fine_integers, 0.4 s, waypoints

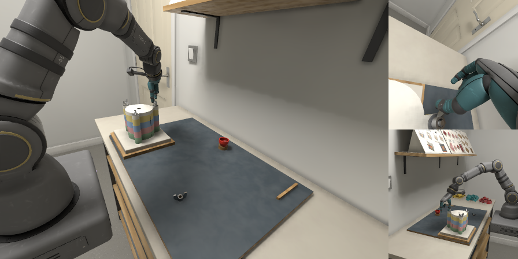R 463 336 179, 0 0 -100, 54 84 0, 26, tips 16 13 105, 12 67 105, 5 36 62. Base. Camera 169 -379 409, 53 72 -45, 82 -57 5
46315,33616,17926,-8909,-30124,58,2586,1595,1316,10465,1217,6701,10518,517,3623,6224,0,0,0

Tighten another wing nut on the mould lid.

48108,31697,17855,-8472,-30253,-52,2380,1133,1438,10471,1219,6746,10519,519,3624,6167,12,-9,-1
